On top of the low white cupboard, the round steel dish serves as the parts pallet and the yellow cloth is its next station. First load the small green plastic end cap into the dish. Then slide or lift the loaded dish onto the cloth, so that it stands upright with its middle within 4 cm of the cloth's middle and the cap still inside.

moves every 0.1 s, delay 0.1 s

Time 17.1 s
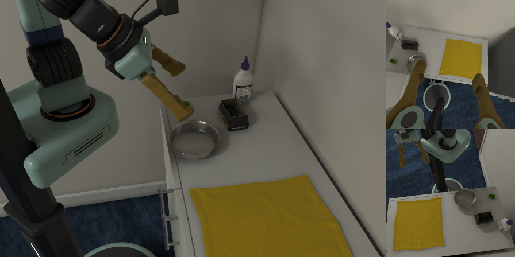C541 R496577361562577517513511401100e429524392

hold
R500503508500498500500
R500506519499495501494
R500512534499491503500
R501517545499487504490
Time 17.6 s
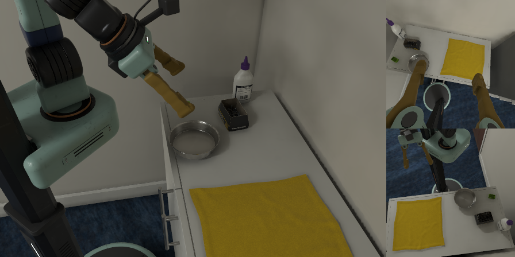C541 R496580369559578520519510402094e427524394

R501521551500483505500
R500523550500481506496
R499524547500481506500
R499523545500481506495
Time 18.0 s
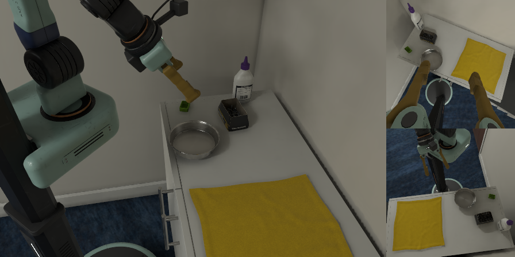C541 R496591392544584533545511411080e426524393

R498523544499481507500
R498524542498481507495
R498524541498481506500
R498525541498481506496
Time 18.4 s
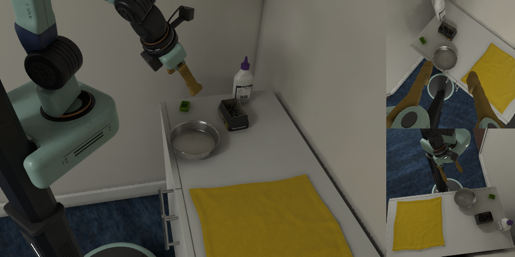C541 R495600407528588539564513424074e434524390

R498526541497481505500
R497527542496481504500
R497528543496481503500
R497530544496481501500
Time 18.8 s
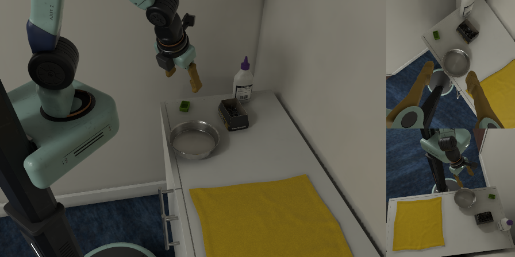C541 R493613427509592537583514446070e447527394

R497532545496482500500
R497533545496483499500
R497534544496484497500
R498535544497486496500
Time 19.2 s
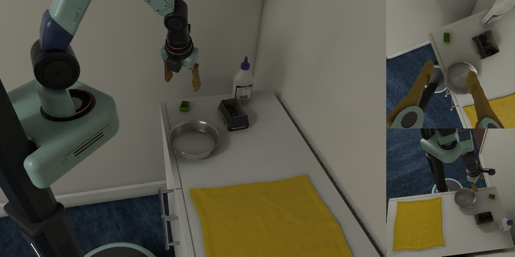C541 R492626444503595532593509465070e459534407

R498537542498487495500
R499538540499489495500
R500534532500491495500
R500528522500494496500
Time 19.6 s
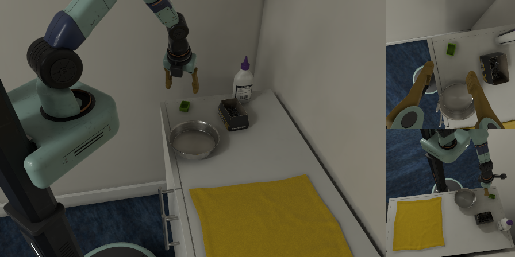C541 R491642460504596528598502480070e464547420

R500518512
R501507505501499499500
hold
hold
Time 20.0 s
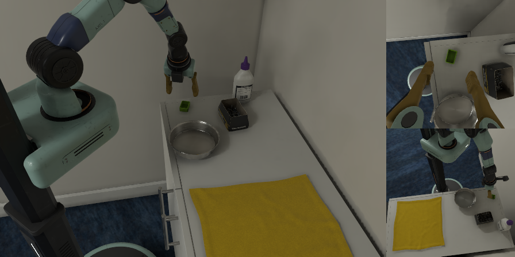C541 R491646463505596529599500483070e465551423

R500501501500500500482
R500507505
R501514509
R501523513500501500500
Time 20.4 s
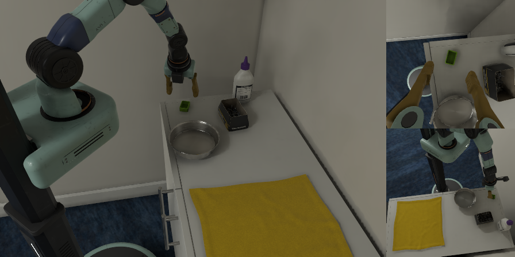C541 R491649465505596528599500483056e465554425

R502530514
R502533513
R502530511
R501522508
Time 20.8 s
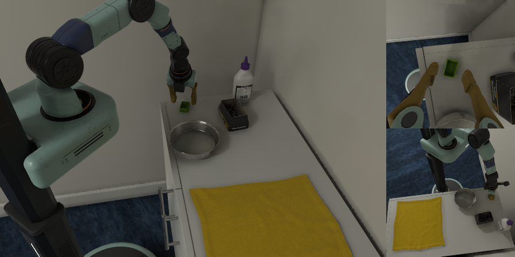C541 R492662470505596528598500482052e467566430

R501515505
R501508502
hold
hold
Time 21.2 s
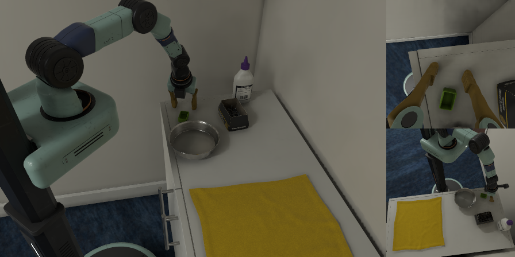C541 R492666471505596528598500482052e467571431

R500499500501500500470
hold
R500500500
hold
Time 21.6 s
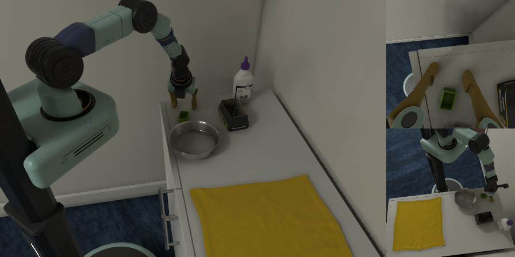C541 R492666471505595529598500482049e468570430

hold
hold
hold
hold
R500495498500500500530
